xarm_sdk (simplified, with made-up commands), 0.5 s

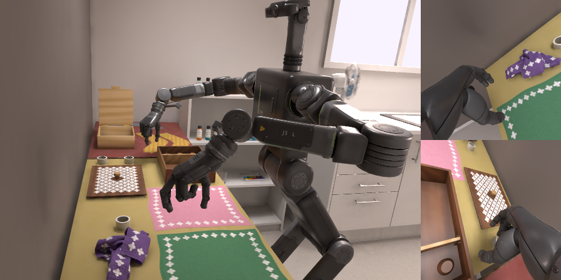R 430 -432 117, -1 2 -100, 67 74 1, 38, tips 15 10 124, 15 82 125, 6 44 75, -10 40 66, -21 39 59. L 429 394 213, 0 1 -100, -100 0 0, 67, tips 15 -6 125, 24 -87 126, 7 -88 126, -10 -40 66, -21 -39 59. Base. Camera 589 1107 587, -26 -92 -28, -96 25 7
right.set_servo_cartesian([429.5, -432.2, 116.6, 179.5, -1.3, 137.7])
right.set_gripper_position(335)
right.move_thumb(15.1, 10.3, 124.4)
right.move_index(15.2, 82.5, 125.2)
right.move_middle(5.7, 43.8, 74.5)
right.move_ring(-9.9, 40.0, 66.1)
right.move_little(-21.2, 39.1, 59.4)
left.set_servo_cartesian([429.4, 394.4, 212.9, -179.7, 0.4, -90.0])
left.set_gripper_position(591)
left.move_thumb(15.3, -5.9, 124.8)
left.move_index(24.0, -87.5, 125.7)
left.move_middle(6.6, -87.6, 125.6)
left.move_ring(-9.6, -40.0, 65.5)
left.move_little(-21.4, -39.3, 59.2)
base.move(0.0, 0.0, 0.0)

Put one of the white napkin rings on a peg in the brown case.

right.set_servo_cartesian([519.7, -450.7, 109.0, 180.1, 0.2, 96.7])
right.set_gripper_position(320)
right.move_thumb(15.2, 11.2, 124.5)
right.move_index(15.2, 81.5, 125.2)
right.move_middle(6.7, 43.8, 74.5)
right.move_ring(-9.9, 40.0, 66.7)
right.move_little(-21.2, 39.1, 60.4)
left.set_servo_cartesian([429.8, 394.5, 212.6, -179.8, 0.4, -90.0])
left.set_gripper_position(596)
left.move_thumb(15.4, -5.7, 124.8)
left.move_index(24.0, -87.6, 125.7)
left.move_middle(6.6, -87.8, 125.6)
left.move_ring(-9.6, -40.0, 65.2)
left.move_little(-21.1, -39.2, 59.0)
base.move(0.1, -0.1, 0.0)
